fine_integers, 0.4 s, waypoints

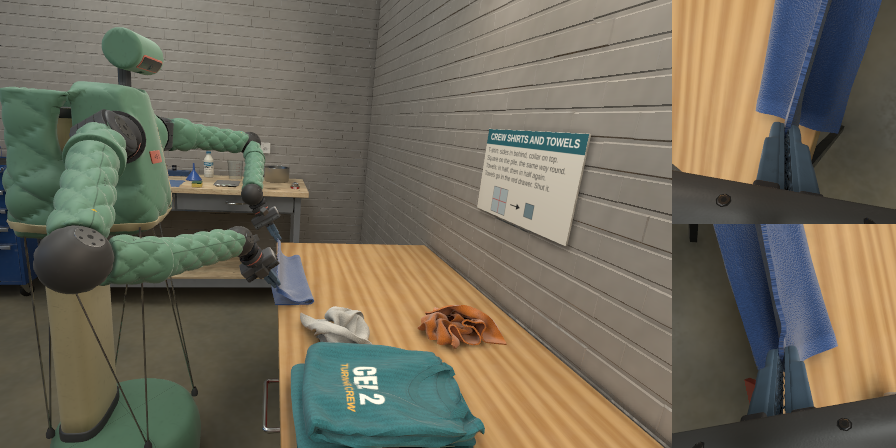R 557 -237 874, 53 36 -77, 82 0 57, 4. L 566 177 902, 52 -9 -85, -85 0 -52, 2. Base. Camera 542 -1460 1387, 16 96 -24, 99 -14 7
55716,-23701,87415,18637,20947,9868,418,56582,17718,90183,-19116,19644,-6311,244,0,0,0

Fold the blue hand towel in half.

54686,-23874,84989,18041,20410,10186,596,54412,17979,85994,-18260,18846,-7392,0,-8,1,2
